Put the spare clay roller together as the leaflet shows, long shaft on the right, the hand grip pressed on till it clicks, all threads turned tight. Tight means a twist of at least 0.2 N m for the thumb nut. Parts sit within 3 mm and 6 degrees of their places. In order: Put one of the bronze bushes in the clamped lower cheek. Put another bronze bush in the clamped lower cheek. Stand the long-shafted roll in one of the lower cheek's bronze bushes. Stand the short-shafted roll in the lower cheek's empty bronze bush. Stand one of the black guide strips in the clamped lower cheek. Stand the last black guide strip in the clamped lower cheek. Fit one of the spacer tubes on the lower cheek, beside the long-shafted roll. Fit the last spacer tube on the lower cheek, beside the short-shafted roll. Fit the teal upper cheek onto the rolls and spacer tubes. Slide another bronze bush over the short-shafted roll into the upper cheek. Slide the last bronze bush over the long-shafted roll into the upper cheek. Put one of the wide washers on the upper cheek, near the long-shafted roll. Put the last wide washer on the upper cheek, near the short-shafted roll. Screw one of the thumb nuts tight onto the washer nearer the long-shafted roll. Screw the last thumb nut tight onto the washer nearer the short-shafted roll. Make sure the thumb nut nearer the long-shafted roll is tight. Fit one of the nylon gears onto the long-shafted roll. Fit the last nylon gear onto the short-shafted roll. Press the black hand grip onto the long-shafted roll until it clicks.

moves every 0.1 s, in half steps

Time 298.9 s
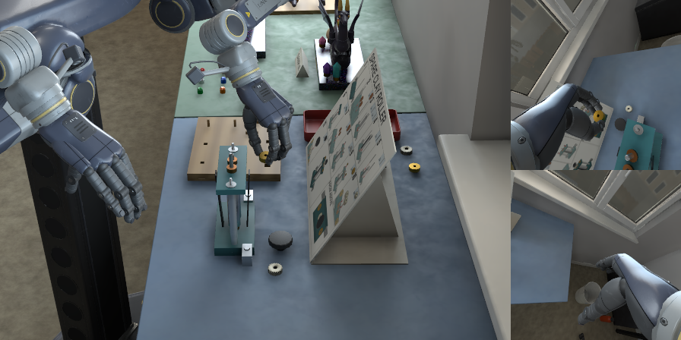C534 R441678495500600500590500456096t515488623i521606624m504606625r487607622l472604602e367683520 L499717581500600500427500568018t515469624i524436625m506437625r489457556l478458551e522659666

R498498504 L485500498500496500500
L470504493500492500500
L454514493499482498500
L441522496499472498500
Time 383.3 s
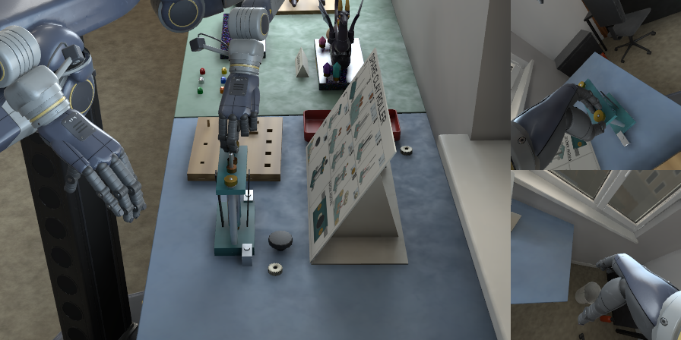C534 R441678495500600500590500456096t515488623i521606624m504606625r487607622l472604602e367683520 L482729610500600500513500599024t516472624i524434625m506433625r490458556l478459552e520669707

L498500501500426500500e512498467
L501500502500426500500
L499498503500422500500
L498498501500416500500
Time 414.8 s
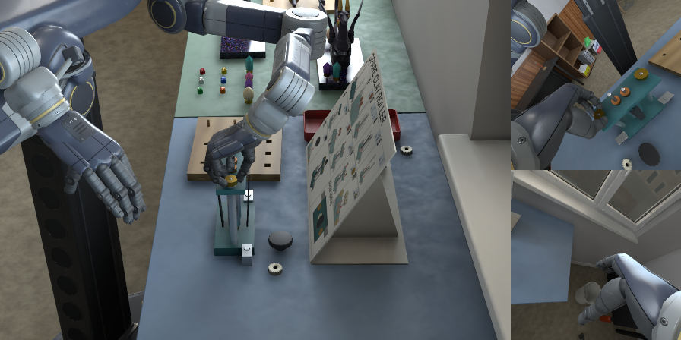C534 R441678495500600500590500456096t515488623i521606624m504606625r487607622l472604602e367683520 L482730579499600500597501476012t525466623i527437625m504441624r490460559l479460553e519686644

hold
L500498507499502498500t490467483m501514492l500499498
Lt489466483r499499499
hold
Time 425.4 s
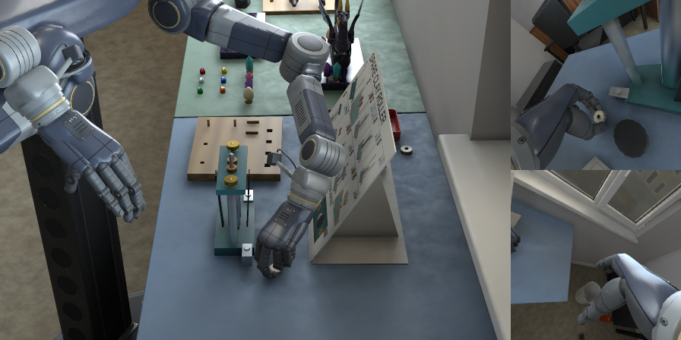C534 R441678495500600500590500456096t515488623i521606624m504606625r487607622l472604602e367683520 L503771563500600500570500571021t515472625i524437626m506436625r490460566l479461559e519706655

Lm500505500
Lt501494498i500502499m500501499
Lt501488497i499505498m500501498r500500497l500500498
Lt501490498i500503499m500500499l501500497
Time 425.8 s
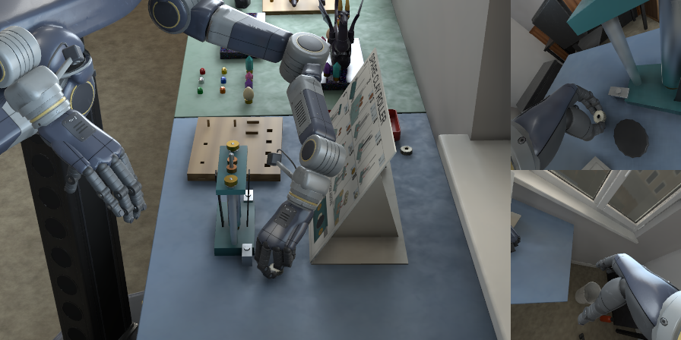C534 R441678495500600500590500456096t515488623i521606624m504606625r487607622l472604602e367683520 L503771563500600500570500571020t515471624i524437625m506436625r490460565l478461558e519706655

L497498502t501491498i499505499m500503499r500500497
L497490502r500500497l501499498
L499478503r500500497l500500498
L499458503500502500500r500500497l500500498e507474500
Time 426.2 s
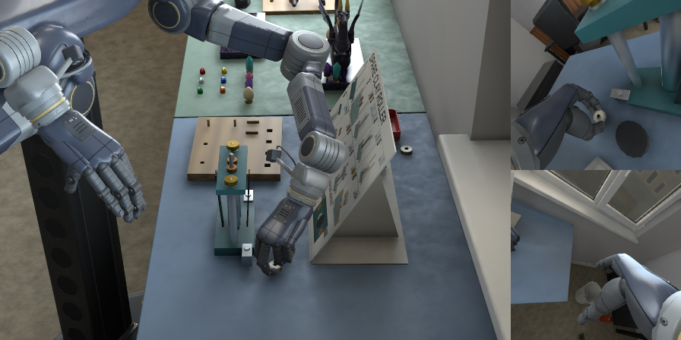C534 R441678495500600500590500456096t515488623i521606624m504606625r487607622l472604602e367683520 L502768563500600500570500571020t515471624i524436626m506436625r490460561l479460555e520705655

L498440504500504500500r500500497l500500498e510464501
L496418509500506500500e512458504
L493402516500510500500r500499498l500499498e512452509
L489394523500512500500e512450512
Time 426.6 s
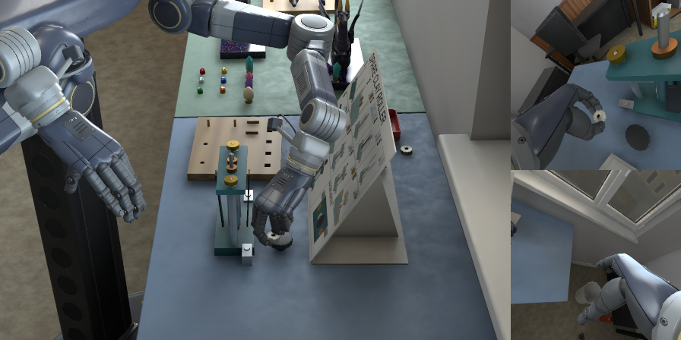C534 R441678495500600500590500456096t515488623i521606624m504606625r487607622l472604602e367683520 L501749565500600500574500567020t515471624i524436626m506436625r490459558l479460553e523696657

L485396528500512500500t501491498i499506498r500499498e510450513
L481400538501512502500t501490497i499507498m500505498l500499499e510450520
L474404546501514502500t501489497r499499499e509452523
L465412554500514500500l500499499
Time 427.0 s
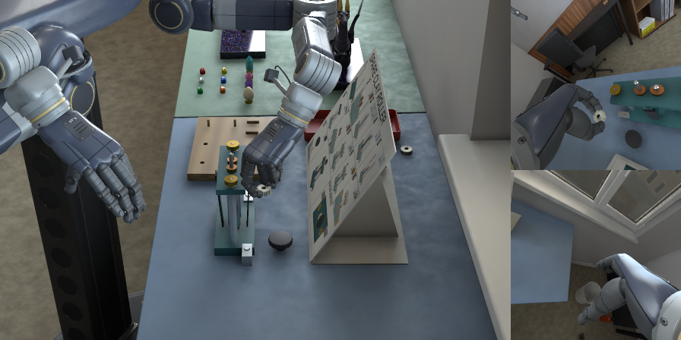C534 R441678495500600500590500456096t515488623i521606624m504606625r487607622l472604602e367683520 L497727573500600500581500559019t515471624i524437625m506436625r490458557l478458551e525685662

L455422560502514499500r500499499
L446438568502512499500r500499499e505468539
L442458571501510502500e505476542
L451480558501508502500
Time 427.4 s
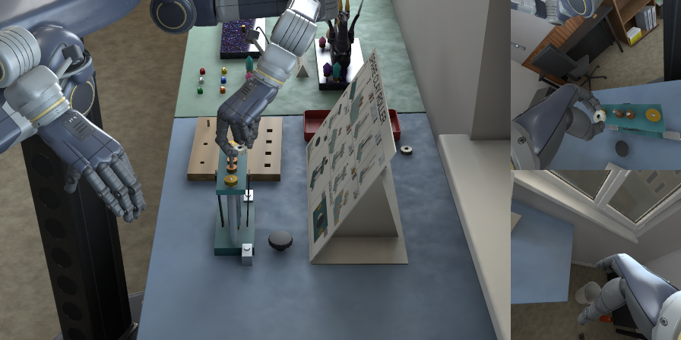C534 R441678495500600500590500456096t515488623i521606624m504606625r487607622l472604602e367683520 L485715588500600500585500552019t515471624i524437625m506436625r490457556l478458551e526678671

L467500541
L483512522
L495516508
L499512503
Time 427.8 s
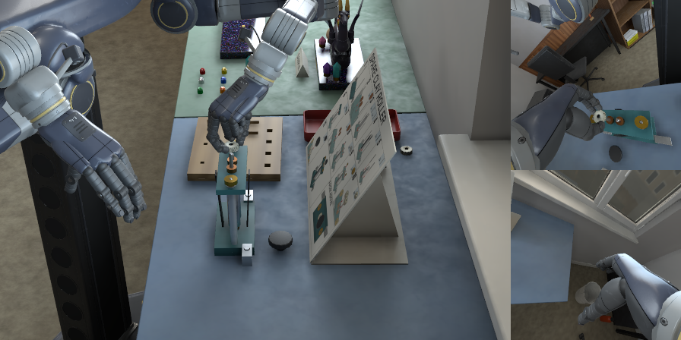C534 R441678495500600500590500456096t515488623i521606624m504606625r487607622l472604602e367683520 L482718591500600500586500551019t515471624i524437625m506436625r490457556l478458551e527679675

hold
hold
hold
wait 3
L497502502501502502500
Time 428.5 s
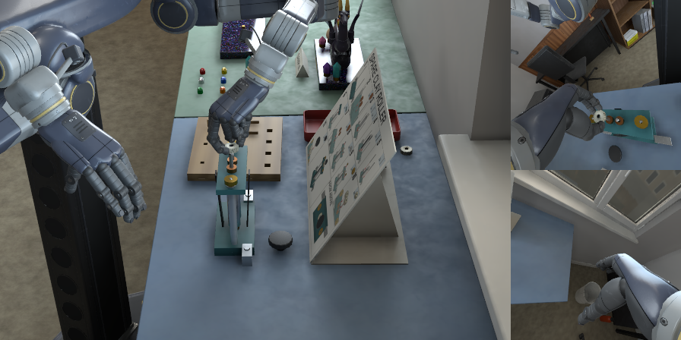C534 R441678495500600500590500456096t515488623i521606624m504606625r487607622l472604602e367683520 L482718591500600501586500551019t515471624i524437625m506436625r490457556l478458551e527680675

L497504502502502503500
L498506504502500503500
L498508504
L499508503
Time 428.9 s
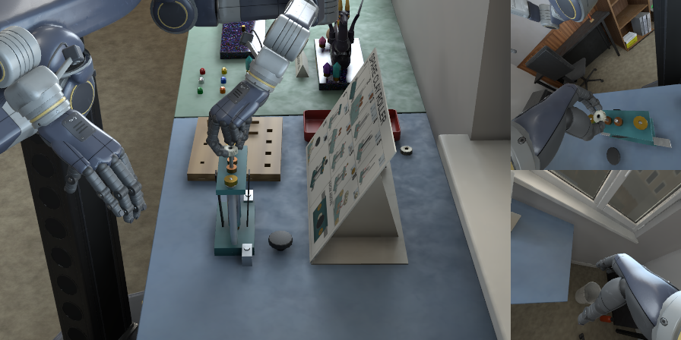C534 R441678495500600500590500456096t515488623i521606624m504606625r487607622l472604602e367683520 L482720591498600502586501551019t515471624i524437625m506436625r490457556l478458551e527681674

L499508503
L499508503
L499508503
L499506503
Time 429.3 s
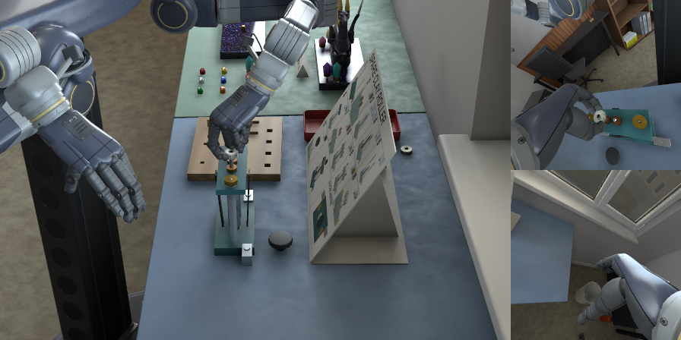C534 R441678495500600500590500456096t515488623i521606624m504606625r487607622l472604602e367683520 L482722591498600502586501551019t515471624i524437625m506436625r490457556l478458551e527683674

hold
hold
hold
L498506504
L498516504e501504502
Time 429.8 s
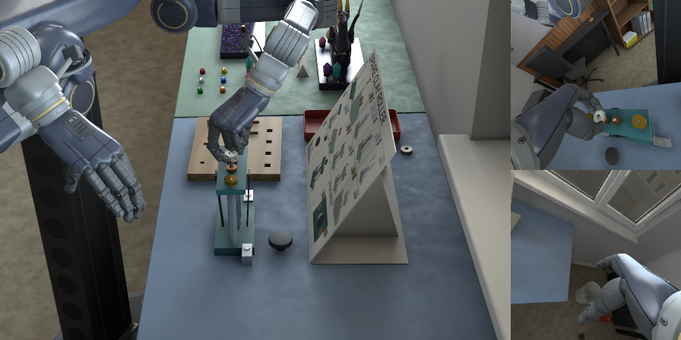C534 R441678495500600500590500456096t515488623i521606624m504606625r487607622l472604602e367683520 L482723592498600502586501551019t515471624i524437625m506436625r490457556l478458551e527683674

L499520503e500506504
L499520503t501492498i499505498m500503499e500510500
L499518503t500497500i500502500m500501500e500510500
L499514503t500501500i500499500m500499500
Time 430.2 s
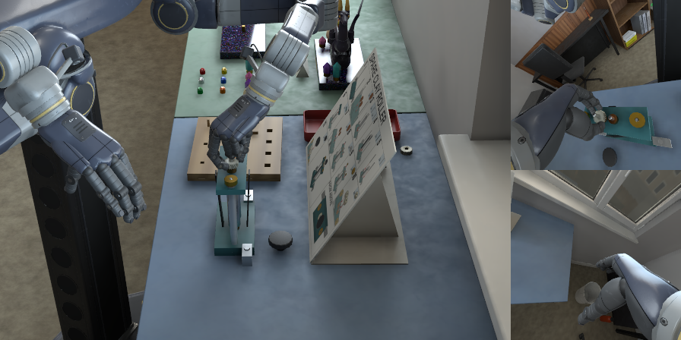C534 R441678495500600500590500456096t515488623i521606624m504606625r487607622l472604602e367683520 L482728592498600502586501551021t515472624i524436626m506436625r490457556l478458551e527685675

Lt500502500i500498500m500498500
Lt500503500i500496500m500497500
Lt500503500m500497500
Lt500502500i500496500r500501502l500501501
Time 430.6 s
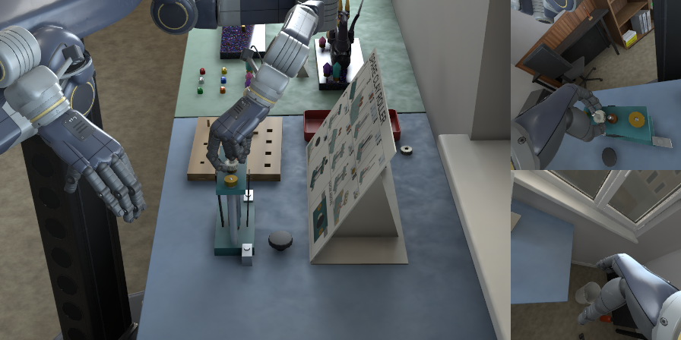C534 R441678495500600500590500456096t515488623i521606624m504606625r487607622l472604602e367683520 L482728592498600502586501551028t515475624i524432626m506432625r490457556l478458551e527685675

L499498503i500498500m500498500r500501504l501502503
L499486503l501502506
L499472503r500501506l500500504
L499452503l500500502
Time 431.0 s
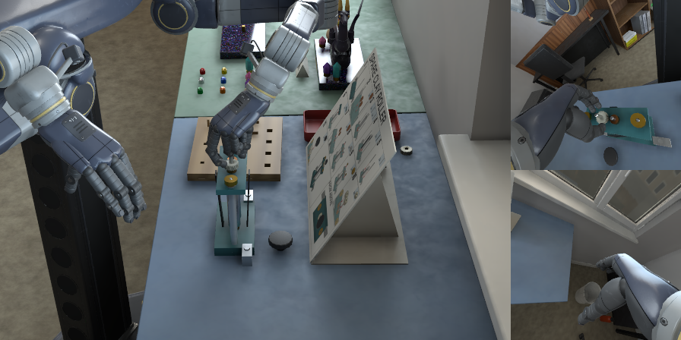C534 R441678495500600500590500456096t515488623i521606624m504606625r487607622l472604602e367683520 L482724592498600502586501551030t515475624i524431626m506431625r490459562l478460556e527684675

L503438505t500502500i500499500m500498500r500501505l500500502e499466498
L515438512501498502500r500500502e499464506
L529446520501496502500r500500502l500500502
L552460531500490500500
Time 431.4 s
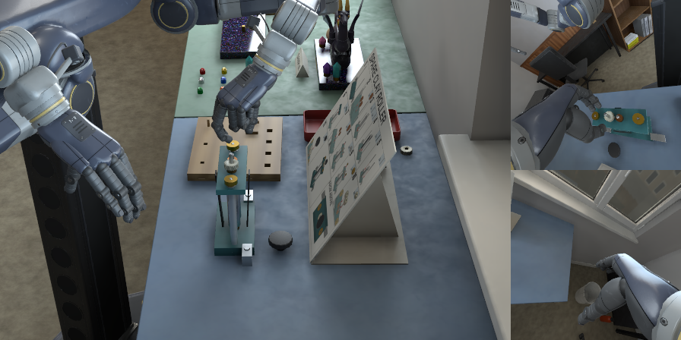C534 R441678495500600500590500456096t515488623i521606624m504606625r487607622l472604602e367683520 L487711594497600502585501553033t514477624i524430626m507429625r490460566l478460558e527678677

L575474538500486500500
L587482543500484500500e497498556
L590484543500482500500l501501501e494494555
L591484545499480498500e493494549
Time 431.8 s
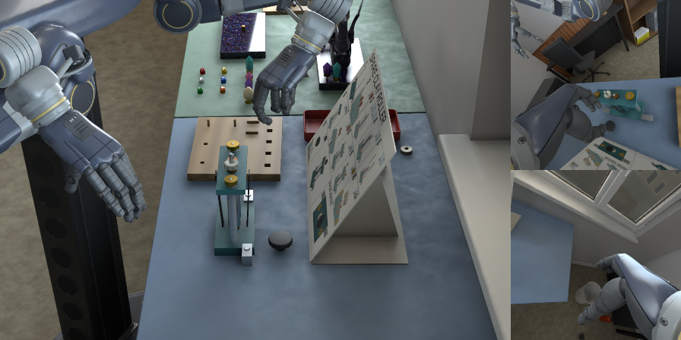C534 R441678495500600500590500456096t515488623i521606624m504606625r487607622l472604602e367683520 L507707603497600501577502564033t514477624i524430626m507429625r490460566l478461559e526677689

L591482545501478497500e492498545
L590480548502478499500e491490539
L589480549500476500500e490490537
L588480552499476498500e491492531
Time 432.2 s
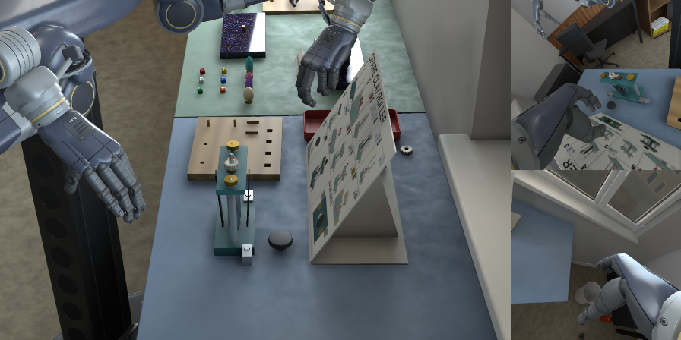C534 R441678495500600500590500456096t515488623i521606624m504606625r487607622l472604602e367683520 L527703613497600501564501576033t514477624i524430626m507429625r490460566l479461559e524676698

L586480553501476497500e490492530
L584482556501474497500e491488524
L583484559502474499500e488488526
L582486560500474500500e489490523
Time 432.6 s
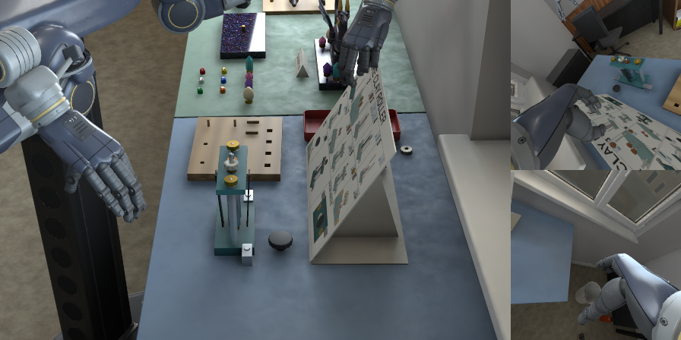C534 R441678495500600500590500456096t515488623i521606624m504606625r487607622l472604602e367683520 L546699625498600500548501588033t514477624i524430626m507429625r490460566l479461559e522673705

L579492564499474498500e493492519
L577498568501472497500e493498519
L573506570501472497500e493500519
L570518572502474499500e493504516
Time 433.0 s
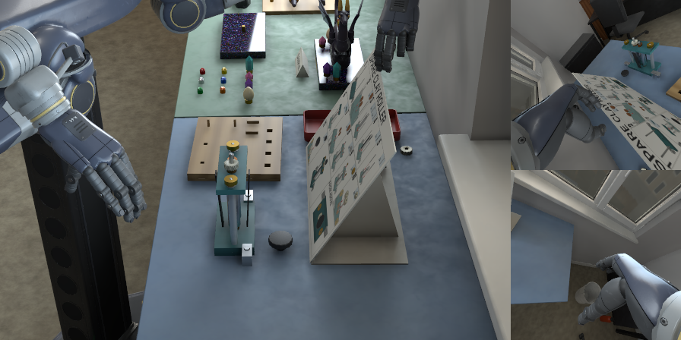C534 R441678495500600500590500456096t515488623i521606624m504606625r487607622l472604602e367683520 L563700640498600500529500596033t514477624i524430626m507429625r490460566l479461559e520673710

L564530573500474500500e493512519
L555544570499474498500e489522528
L547560565501474497500e489530528
L537574560501474497500e485536533
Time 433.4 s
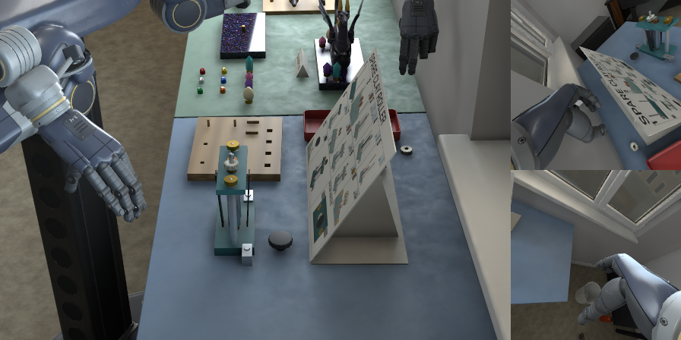C534 R441678495500600500590500456096t515488623i521606624m504606625r487607622l472604602e367683520 L575711655499600500509500600033t514477624i524430626m507429625r490460566l479461559e517677715

L529582550499476498500e486544530
L521588541502476499500e485544526
L514596534502476499500e481552526
L508596525499478498500e480550524
